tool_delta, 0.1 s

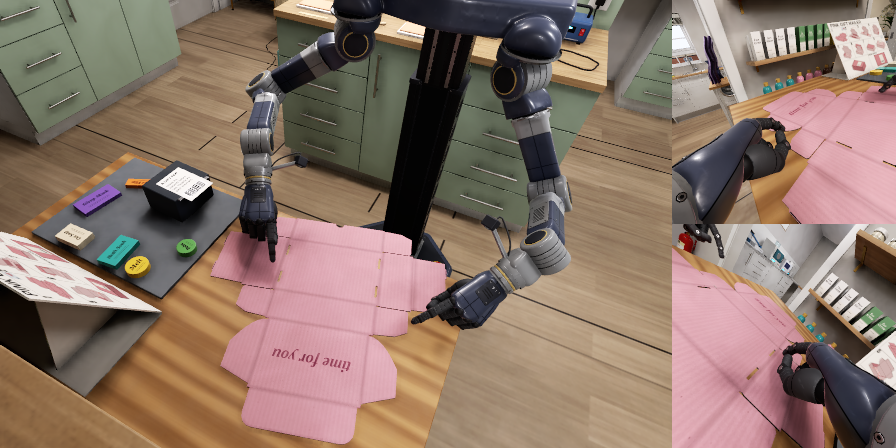R -133 727 609, 3 96 -29, 8 -30 -95, 0, tips 33 78 95, 29 110 122, 6 40 64, -10 38 59, -22 37 55. L 228 708 428, -51 85 17, 62 22 75, 0, tips 32 -78 94, 29 -110 121, 5 -40 64, -10 -38 58, -22 -38 54. Base. Camera 1609, 3 73 68, 100 -4 0

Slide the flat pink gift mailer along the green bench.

R449528510496500501500t500500500i500499500m500500500r500499500l501500501 L495523507503470521500t501500500i500500500m500500501r500500500l500500500 B500500500
